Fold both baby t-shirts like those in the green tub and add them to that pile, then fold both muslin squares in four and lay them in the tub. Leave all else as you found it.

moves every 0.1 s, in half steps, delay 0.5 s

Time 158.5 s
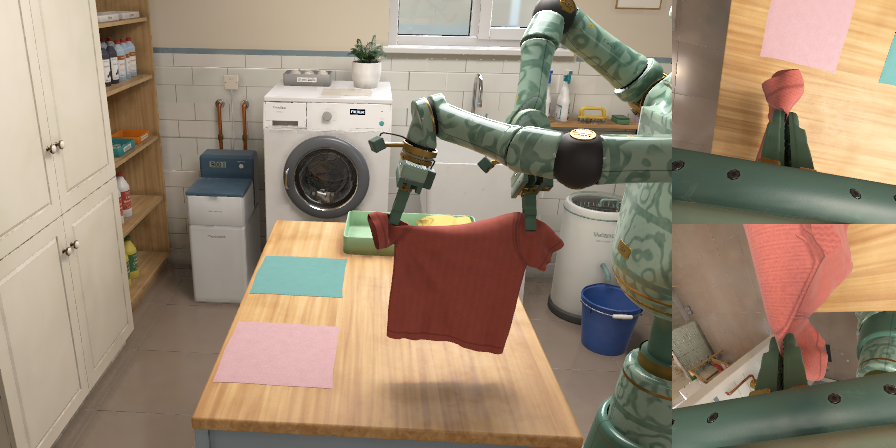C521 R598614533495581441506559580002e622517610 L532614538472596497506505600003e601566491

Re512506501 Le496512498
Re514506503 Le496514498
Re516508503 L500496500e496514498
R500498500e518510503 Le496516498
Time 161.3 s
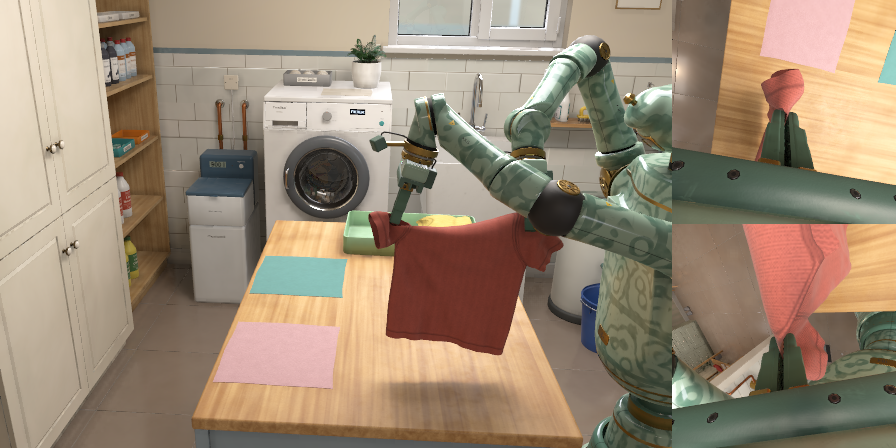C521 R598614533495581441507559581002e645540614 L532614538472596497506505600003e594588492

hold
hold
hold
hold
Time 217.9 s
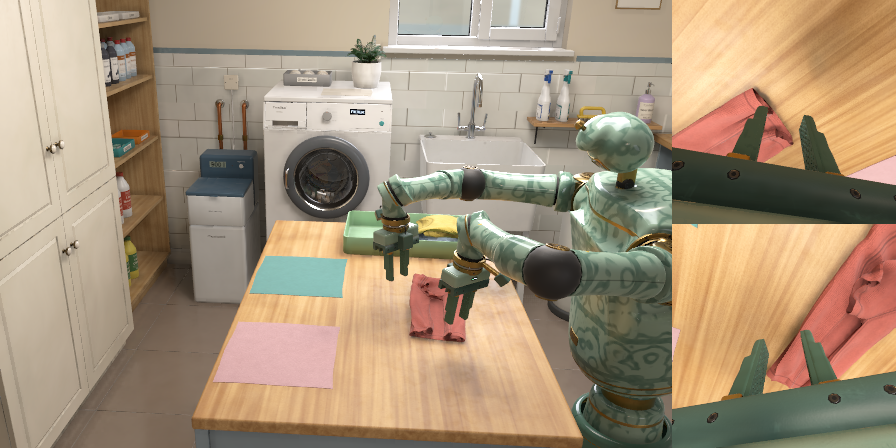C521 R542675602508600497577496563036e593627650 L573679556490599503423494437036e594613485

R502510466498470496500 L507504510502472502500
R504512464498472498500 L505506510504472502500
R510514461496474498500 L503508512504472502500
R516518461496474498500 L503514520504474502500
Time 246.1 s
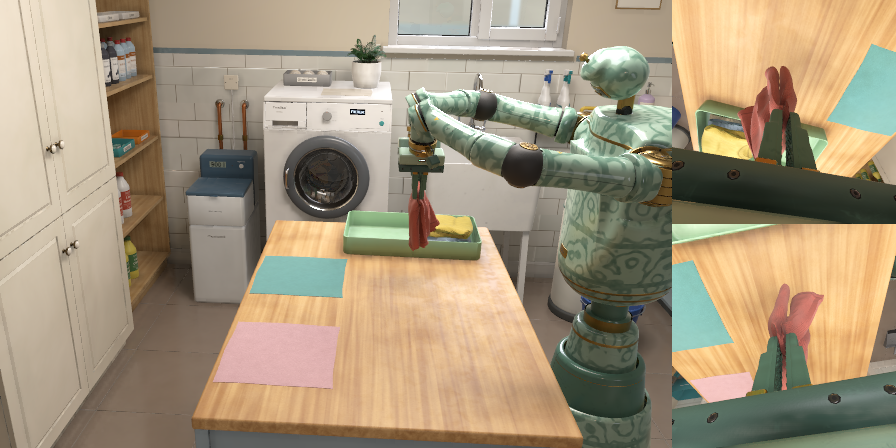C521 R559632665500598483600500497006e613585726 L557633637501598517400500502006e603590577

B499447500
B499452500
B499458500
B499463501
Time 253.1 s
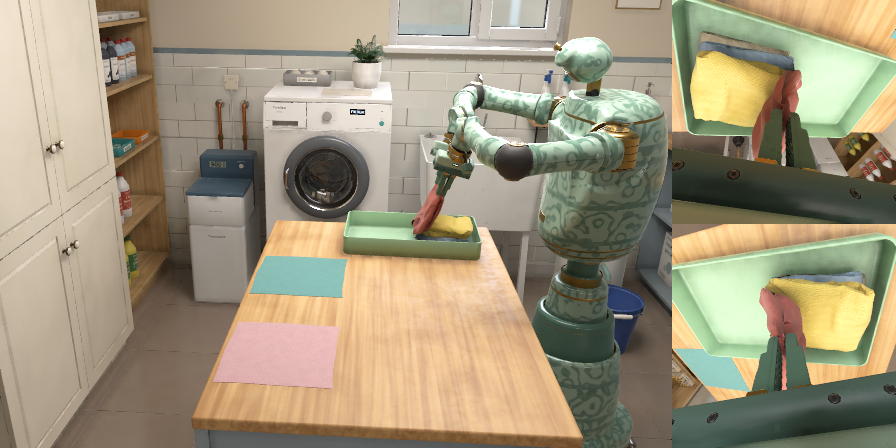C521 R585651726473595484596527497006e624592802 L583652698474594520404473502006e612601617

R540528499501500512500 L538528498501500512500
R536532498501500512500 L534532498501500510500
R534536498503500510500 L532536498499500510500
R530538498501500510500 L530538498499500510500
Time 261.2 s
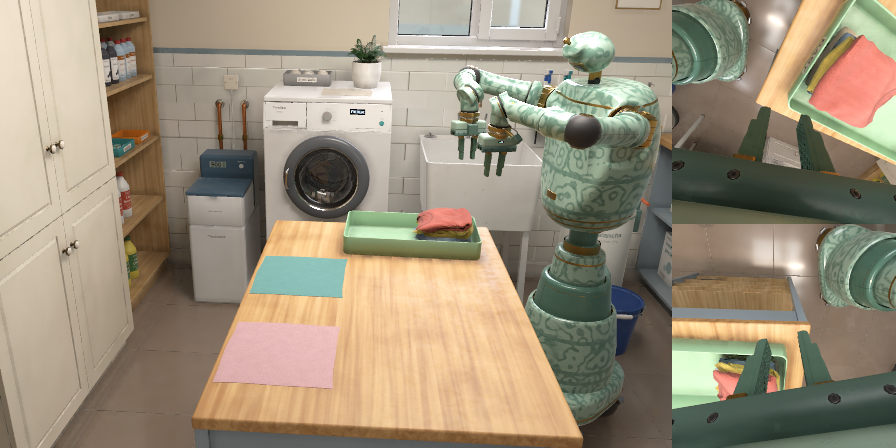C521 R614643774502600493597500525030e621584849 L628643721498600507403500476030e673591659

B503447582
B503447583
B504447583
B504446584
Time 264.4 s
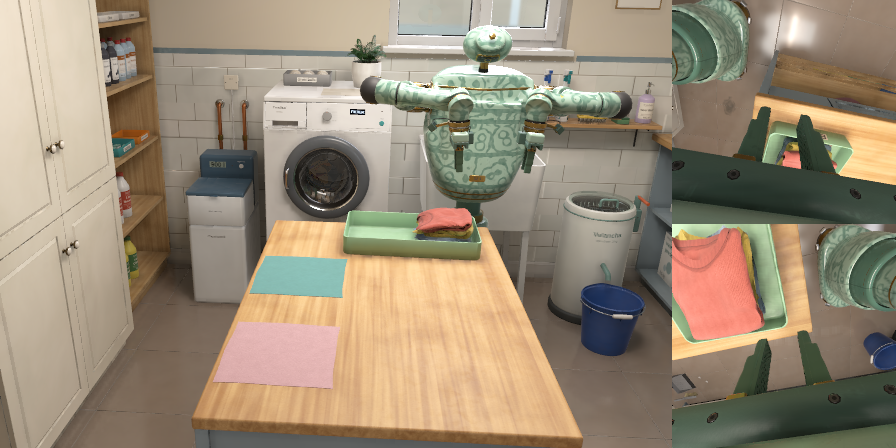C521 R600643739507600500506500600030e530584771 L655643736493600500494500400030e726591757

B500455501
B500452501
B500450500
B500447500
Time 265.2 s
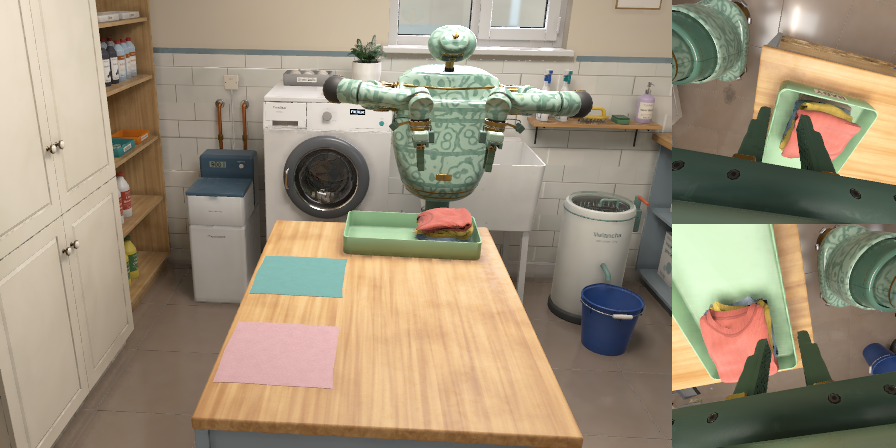C521 R566643742507600500506500600030e494584773 L621643738493600500494500400030e691591759

B500440500
B500438500
B500437501
B500437501
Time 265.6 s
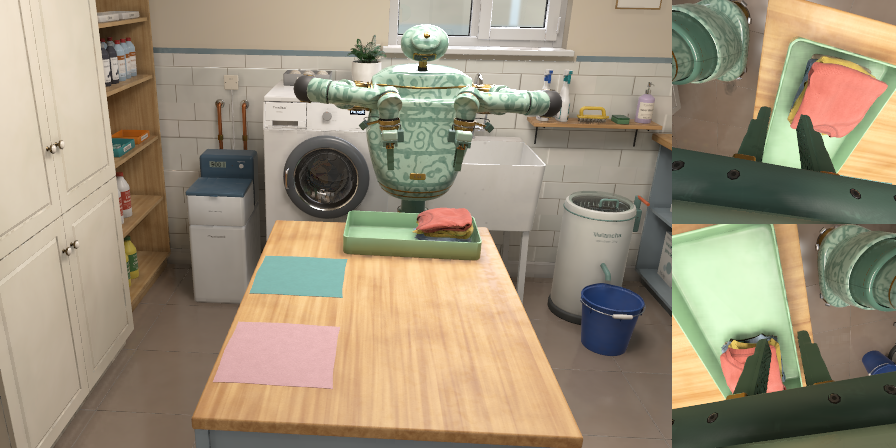C521 R541643743507600500506500600030e469584775 L596643740493600500494500400030e665591761

B500438500
B499441500
B499441500
B500442500
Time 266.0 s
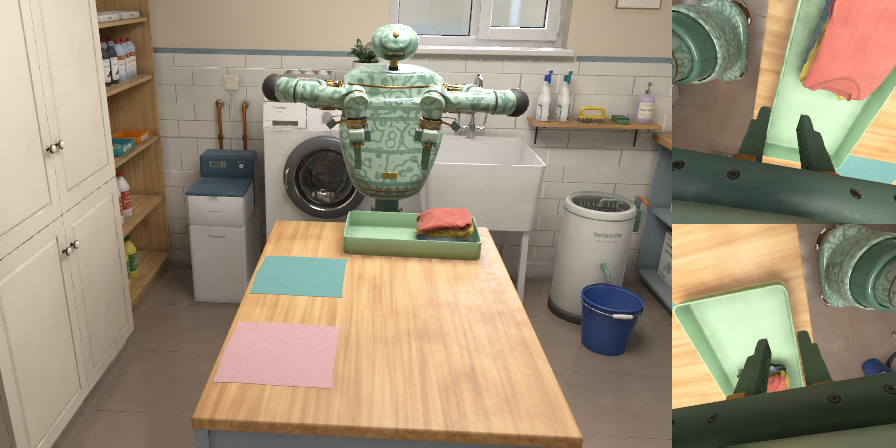C521 R514643745507600500506500600030e442584776 L569643742493600500494500400030e638591763

B500443501
B500447501
B500449500
B500451500
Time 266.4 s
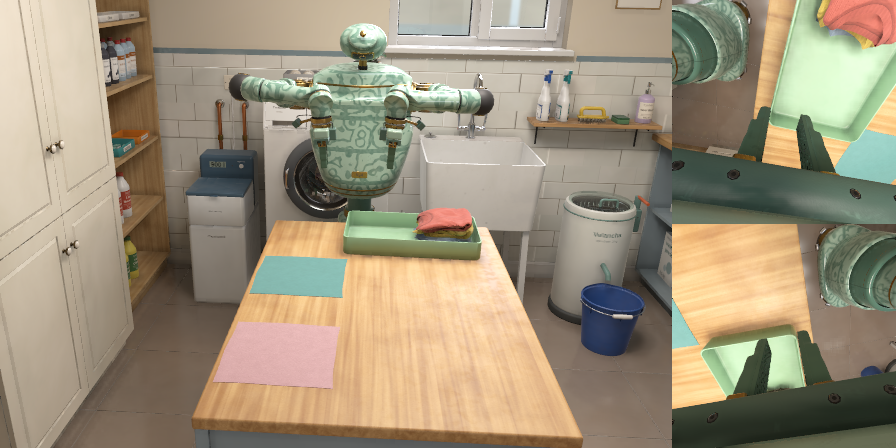C521 R487643746508600500505500600030e415584778 L542643743493600500494500400030e611591765

B500454500
B500457500
B500461500
B500466501
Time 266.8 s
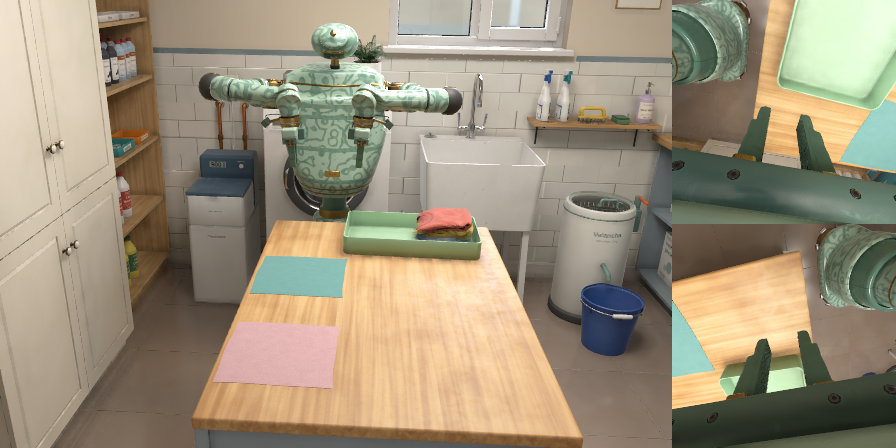C521 R460643748508600500505500600030e391584779 L515643745493600500494500400030e587591766

B500469501
B499473500
B499477500
B500482500
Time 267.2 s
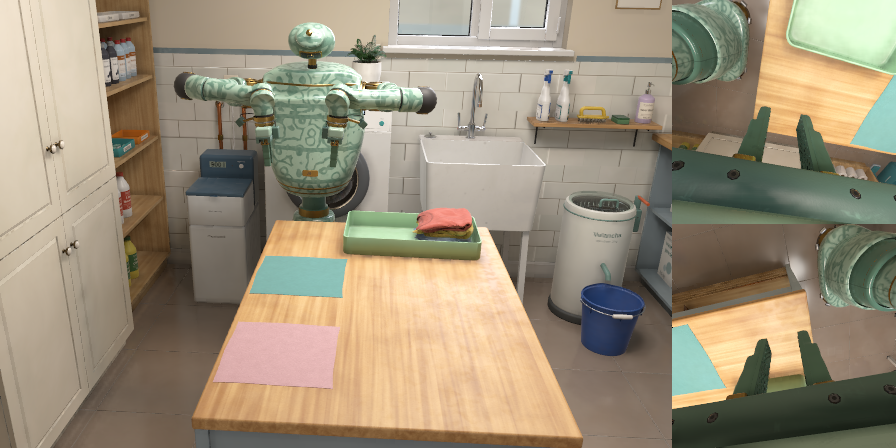C521 R442643749508600500505500600030e371584780 L497643746493600500494500400030e568591767

B500486500
B500490500
hold
B500498502
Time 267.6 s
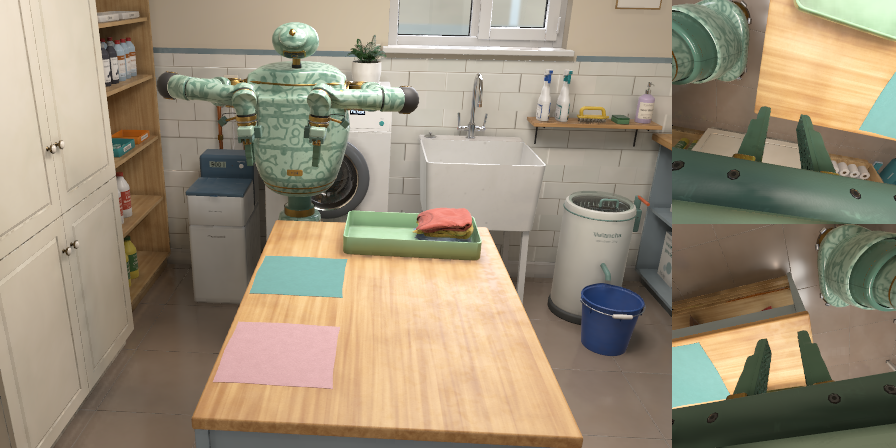C521 R429643750508600500505500600030e359584781 L484643747493600500494500400030e556591768

B500495507
B500491513
B500487520
B500483526
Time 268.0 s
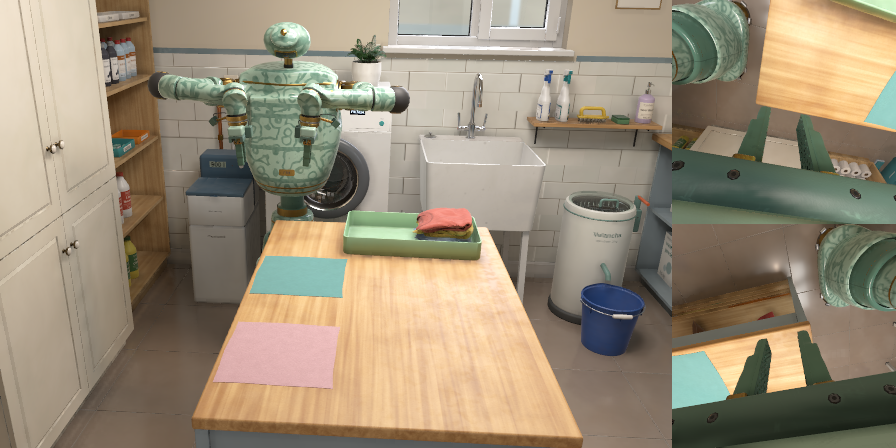C521 R424643750508600500505500600030e355584781 L479643747493600500494500400030e552591769

B500479533
B501474539
B501470545
B501467550
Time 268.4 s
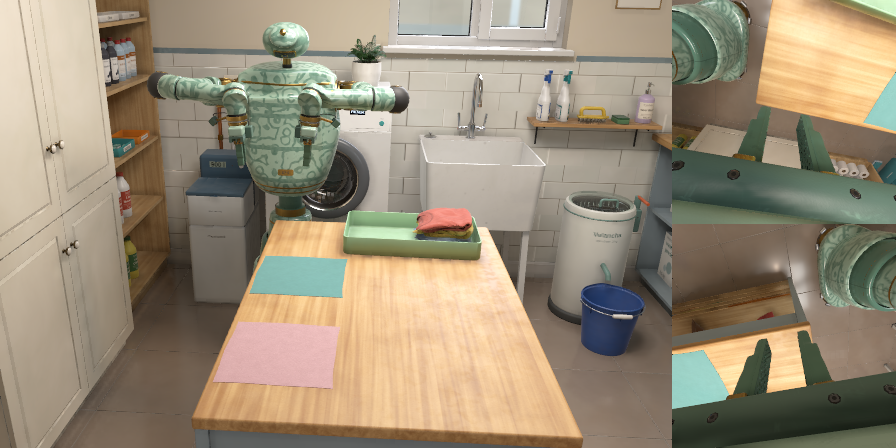C521 R425643749507600500502500600030e354584777 L480643748493600500497500400030e551591772

B501463556
B501459562
B501457565
B502454570
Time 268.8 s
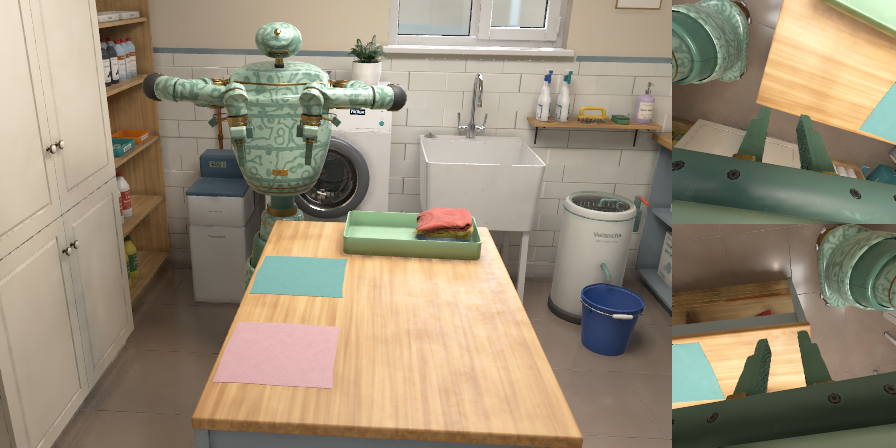C521 R426643747507600501491500600030e353584766 L481643751493600499508500400030e549591784

B503451573
B502450576
B502448579
B503446581
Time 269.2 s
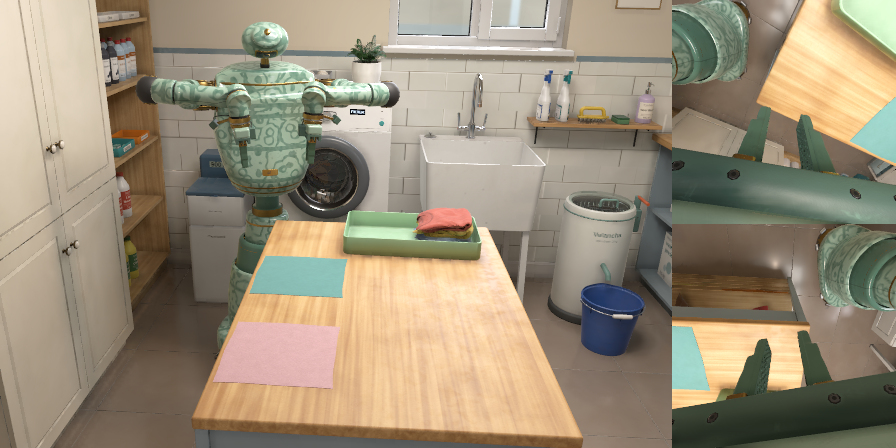C521 R429643742507600502474500597030e354584748 L482643757493600498526500403030e543591802

B503446581
B503445583
B503446583
B503446582
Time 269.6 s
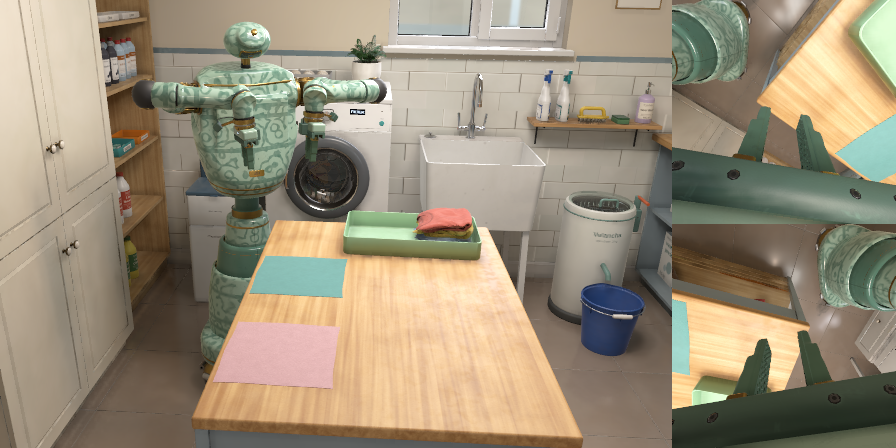C521 R434643738506600504453500588030e360584725 L482643764494600497547500412030e531591822

B503446581
B503446581
B503448578
B502449577
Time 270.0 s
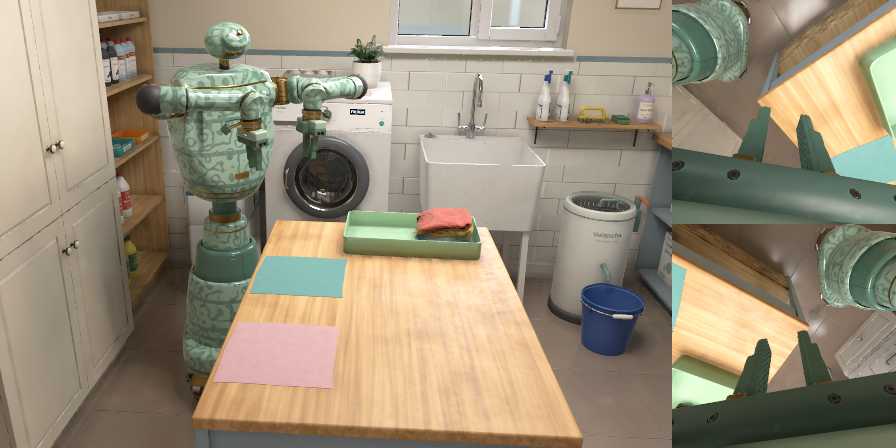C521 R440643734505600505432500573030e372584703 L480643772495600495568500427030e513591841

B502451574
B502454570
B502456567
B502459561
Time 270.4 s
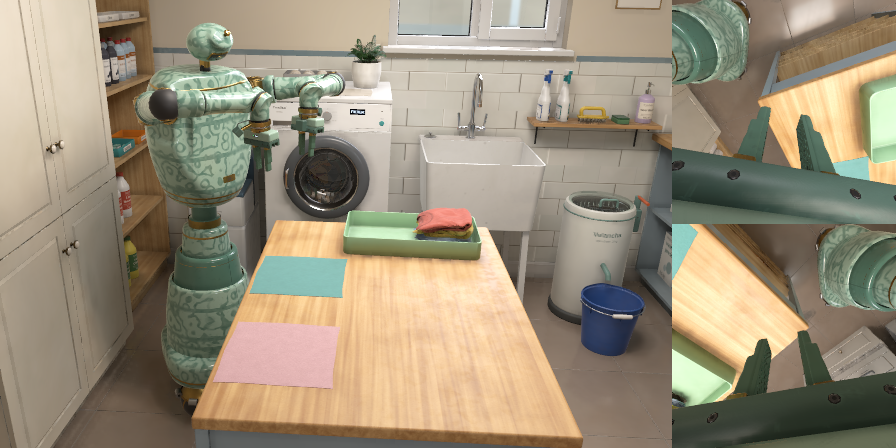C521 R447643732504600506416500554030e388584685 L477643778496600494584500446030e491591853

B501461558
B501466551
B501469548
B500474541
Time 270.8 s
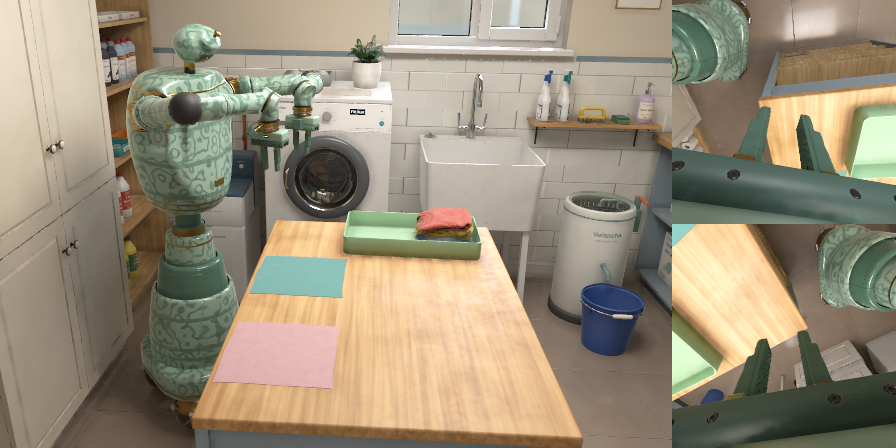C521 R453643732502600507406500534030e406584674 L472643784498600493594500466030e470591860

B500477534
B500481529
B500486522
B500490515
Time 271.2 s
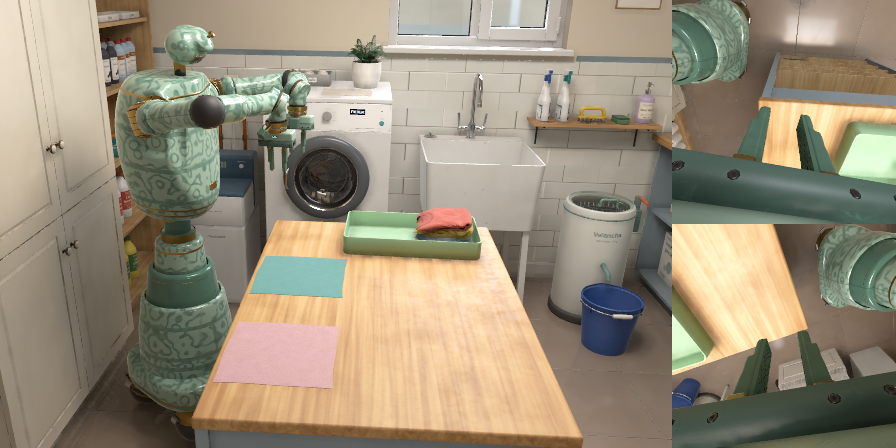C521 R458643733501600507401500517030e421584667 L468643787499600493598500483030e454591862

B500494509
B500497503
B500495500
B500489500
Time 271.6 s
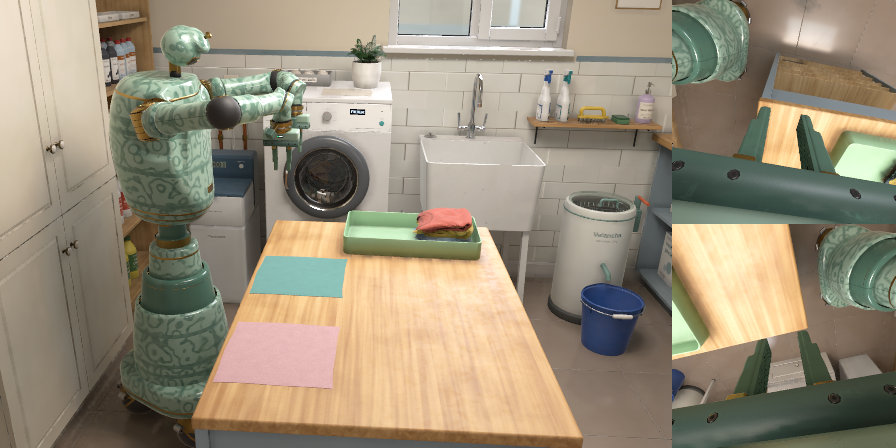C521 R461643734500600508400500507030e430584665 L465643788500600493600500493030e444591862

B499482500
B498476499
B498471500
B498465501
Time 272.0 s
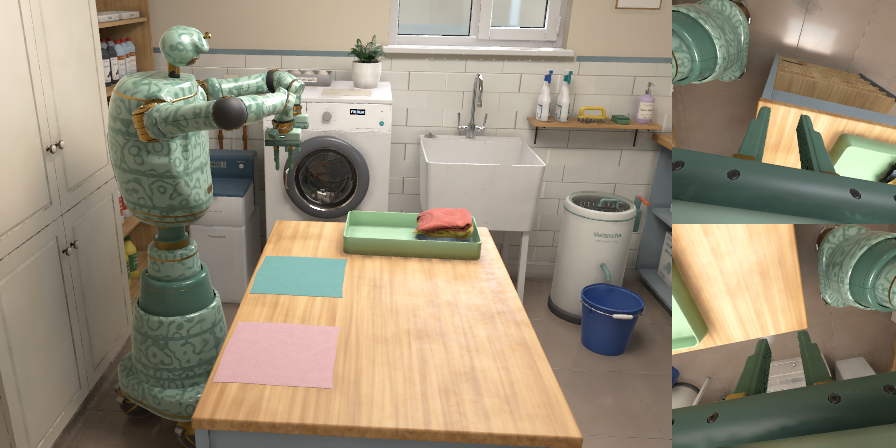C521 R462643734500600507400500505030e431584664 L464643789500600493600500495030e443591861

B498460500
B498454500
B498451500
B497447500
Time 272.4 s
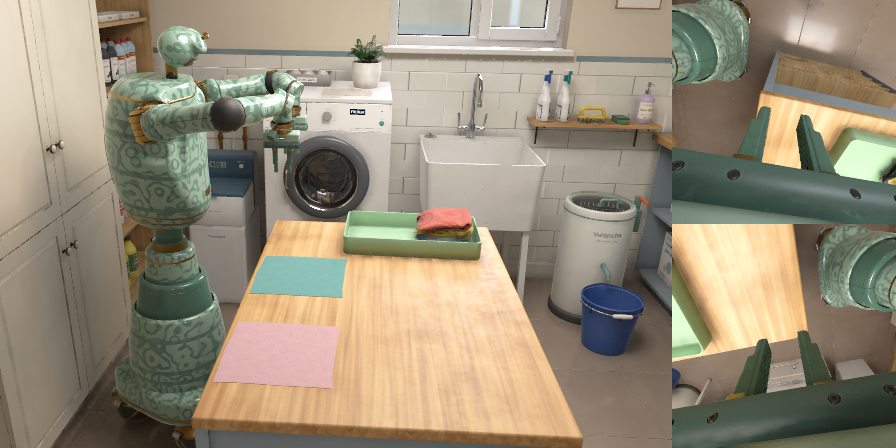C521 R460643723500600507400500505030e430584654 L463643778500600493600500495030e442591850

B497446501
B497443501
B497443500
B497442500
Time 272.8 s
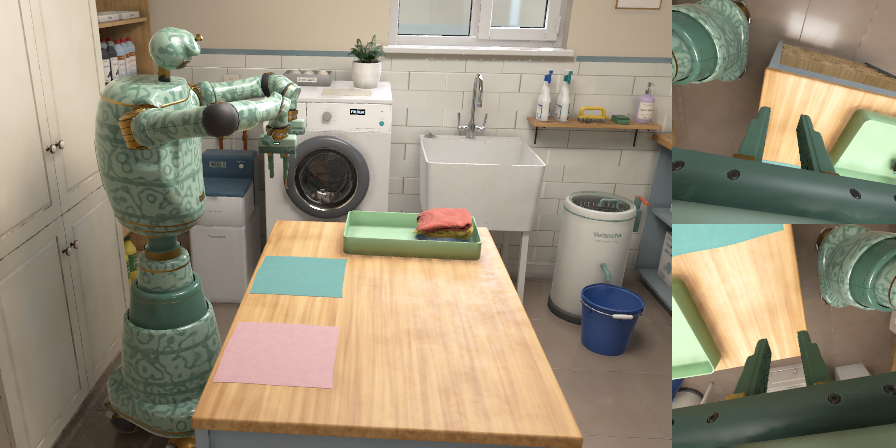C521 R459643703500600507400500505030e428584634 L461643758500600493600500495030e440591831

B497443500
B498444501
B498445501
B497449500
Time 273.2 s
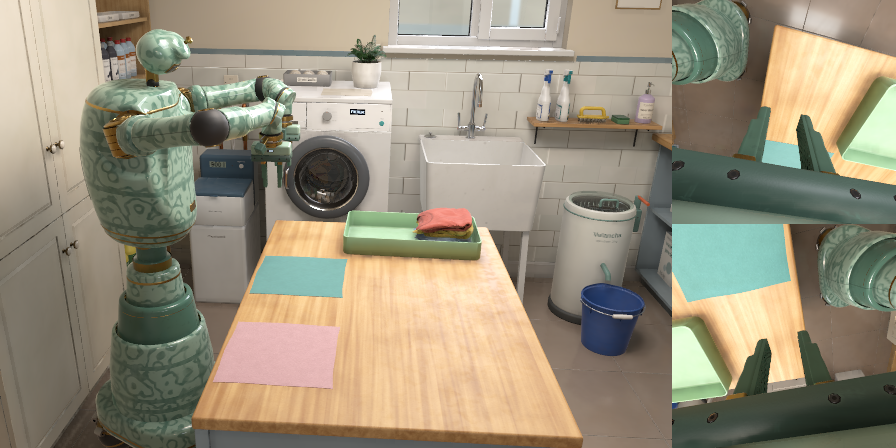C521 R456643682500600507400500505030e426584609 L459643737500600493600500495030e437591806

B497453500
B498457500
B498461500
B498466501
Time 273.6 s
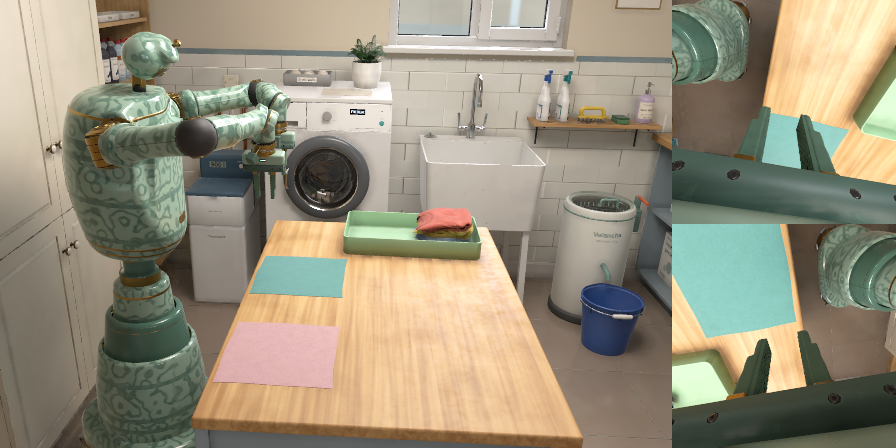C521 R454643657500600508400500504030e424584585 L457643712500600493600500495030e435591781

B499472501
B499478500
B499485500
B500492500
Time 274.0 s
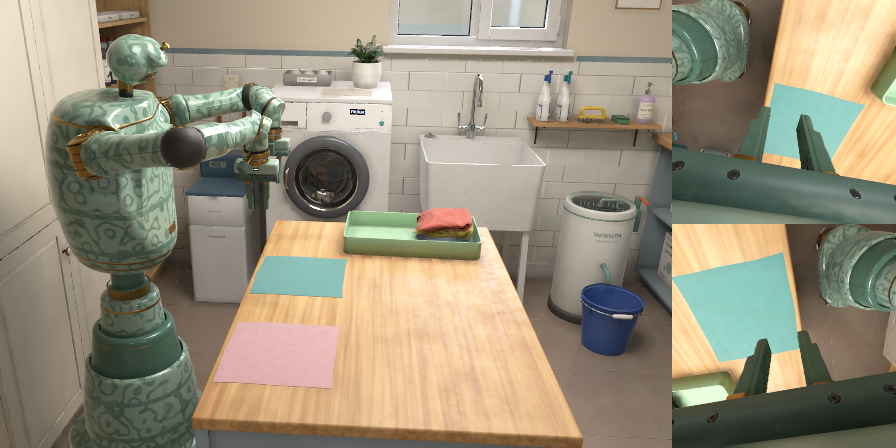C521 R452643635500600508400500504030e422584565 L455643690500600493600500495030e433591762

hold
hold
hold
hold
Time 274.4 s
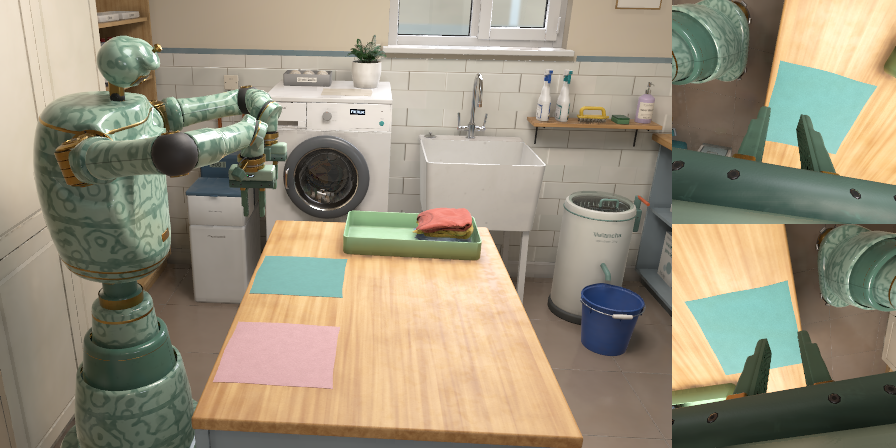C521 R451643625500600508400500504030e421584555 L454643680500600493600500495030e431591752

hold
hold
hold
R498502500 L498502500
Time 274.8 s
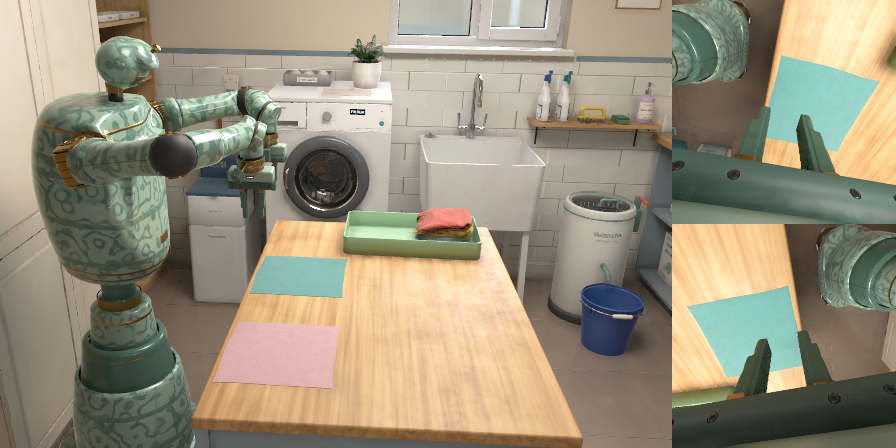C521 R451643624500600507400500504030e421584555 L454643679500600493600500495030e432591751

R500512500e504514500 L500512500e502506500
R500528500e506532498 L500528500e506518500
R500542500e510546496 L500542500e508530502
R502550500e512550495 L502550500e510538502
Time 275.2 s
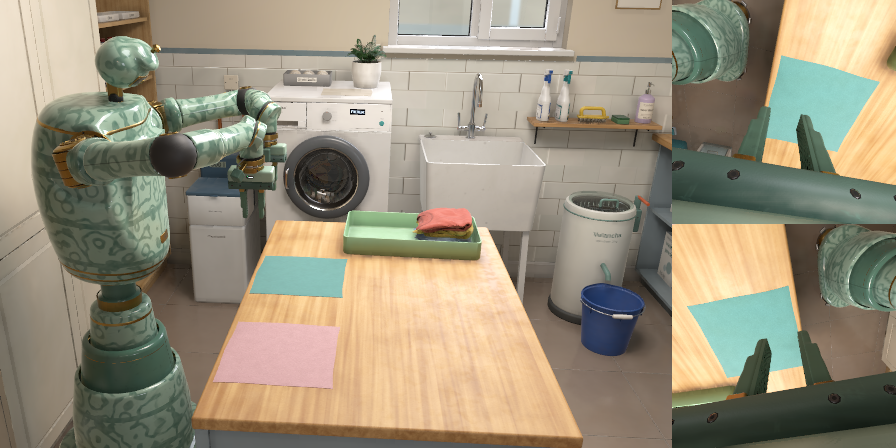C521 R451643624500600507400500504030e421584555 L454643679500600493600500495030e432591752

R500554500500500502500e512550495 L500552500500500502500e510542502
R498544500e510542498 L498544500e510536502
R500534500e510538496 L498536500e508532504
R500536500e510540496 L498536500e510534504
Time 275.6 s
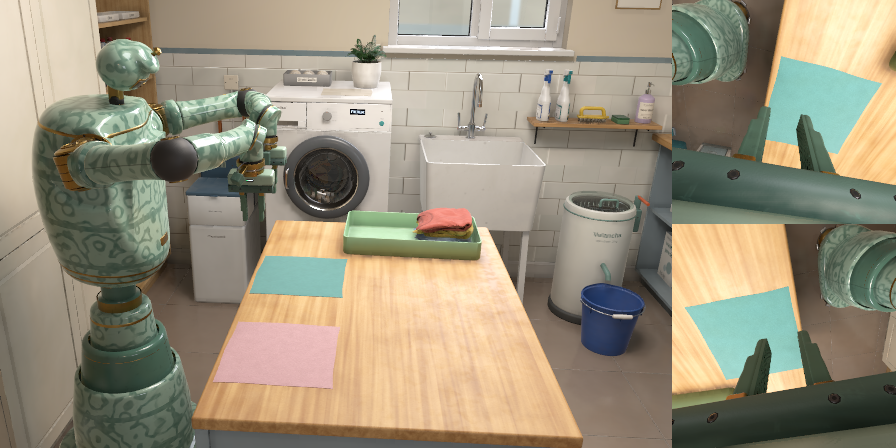C521 R451649624500600507400500504030e422590554 L454649679500600493600500495030e433595752

R498542500e510542496 L500540500e512538503
R498540500e510540496 L500540500e512536503
R498536500e510538496 L498536500e510532504
R496526500500500498500e508530496 L496526500500500498500e508524504
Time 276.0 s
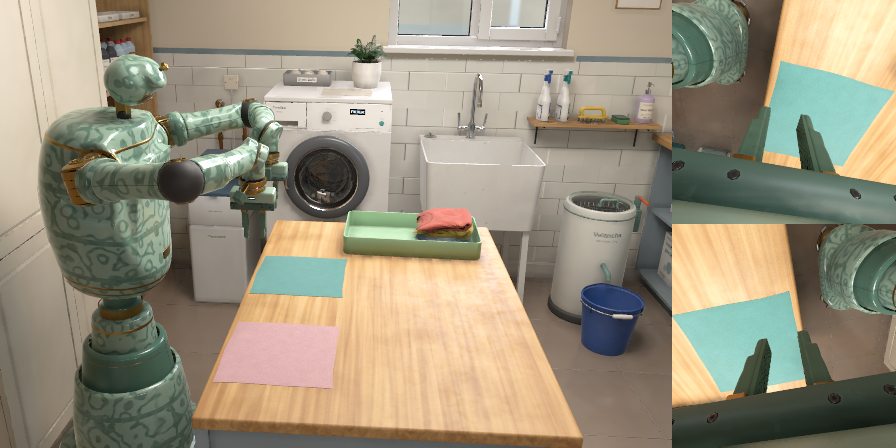C521 R452660624499600508400499504030e425600553 L454660679499600493600501495030e435604752

Re506518496 L496512500e504512504
Le502502502
hold
hold
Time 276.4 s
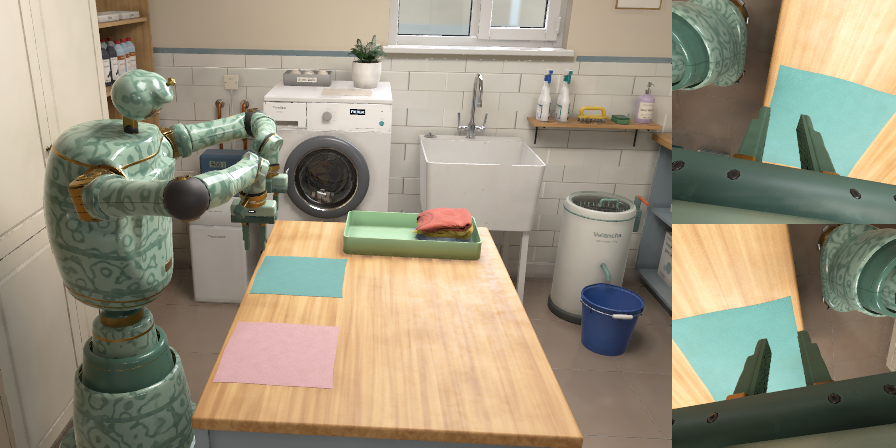C521 R452668624499600508400499504030e427609553 L454668679499600493600501495030e437611753

hold
R502502500500500500503 L502502500500500500503
R516504499 L516504501
R532506501498500500500 L532506501502500500500
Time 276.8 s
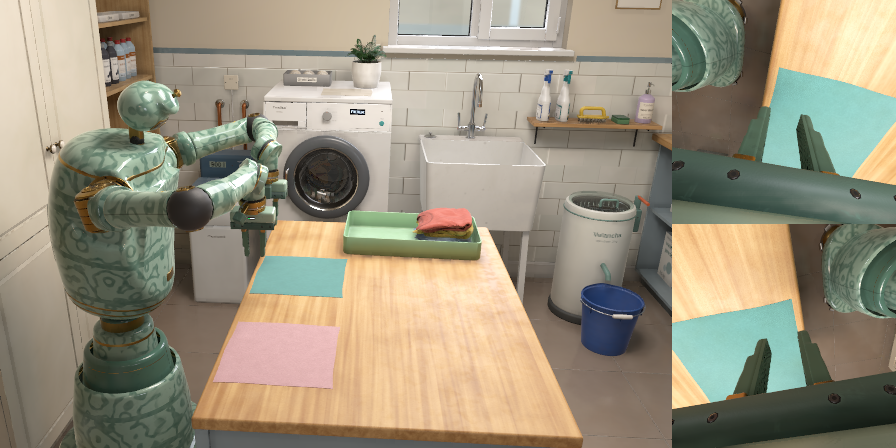C521 R451670624500600508400500504030e428612552 L454670679500600493600500496030e438613753

R550510502496500500500 L552510500504502500500
R564514503496502500500 L566516499504502500500
R570518503496502498500 L570518499
R572520501496502498500 L572520499504500498500
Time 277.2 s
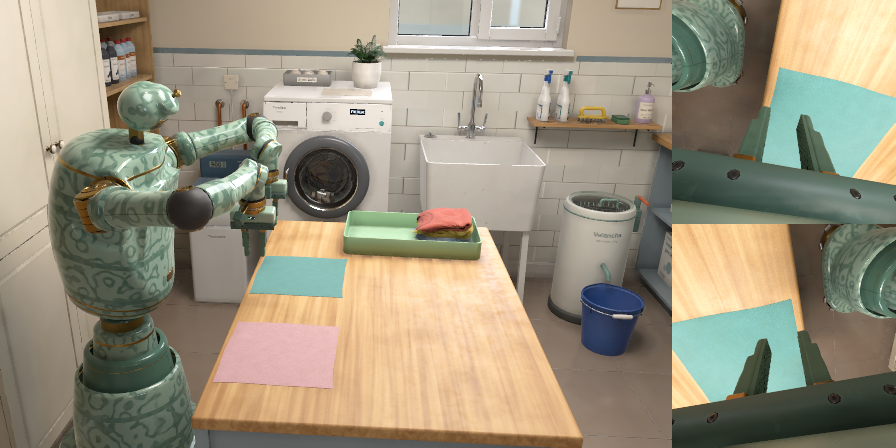C521 R452670624500600508400500504033e428612552 L454670679500600493600500495033e438613753

R570520501496502498500 L570520499504502498500
R570522499496502498500 L570522497504502498500
R570522497496502498500 L570522495504500498500
R570522497496500498500 L570524495504500498500
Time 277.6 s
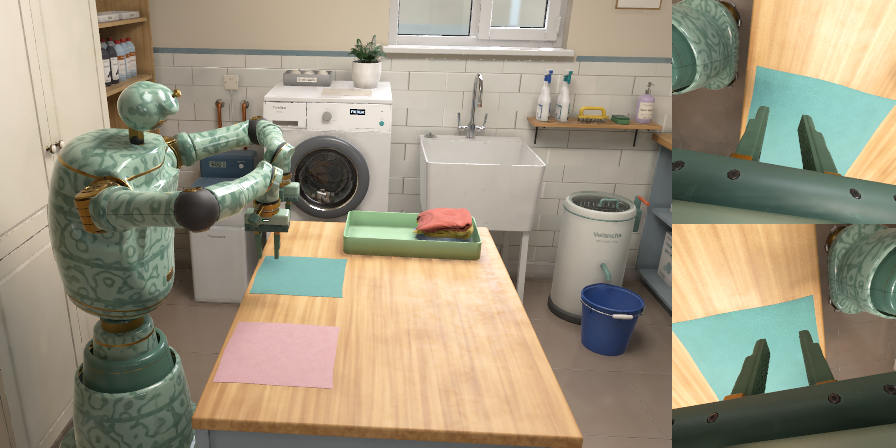C521 R464673625499600505400499505033e433615558 L467673679499600496600501494033e441616748

R572524497 L572524495
R574526497 L574526493
R568530495 L568530493
R558534495 L558534495
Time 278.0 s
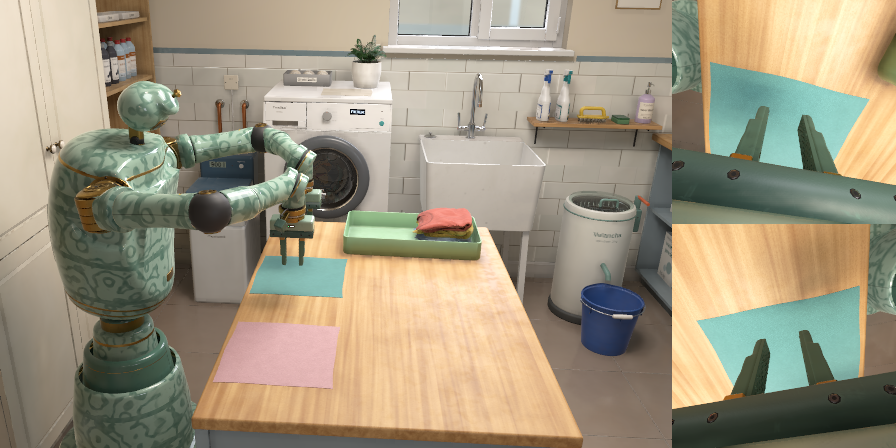C521 R482678624499600501400499507033e437619567 L484679679499600499600501494033e445621739

R540534498 L540534496
R522532499 L522532497
R508518502 L508518498
R502504500 L502506500
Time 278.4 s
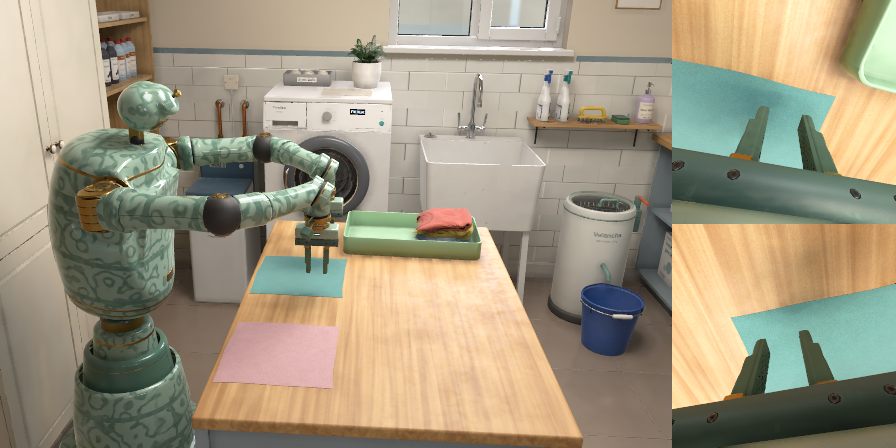C521 R497684623499600500400499506033e441625578 L500685678499600500600501493033e448627727

hold
L498498500
hold
R498500500 L500500500
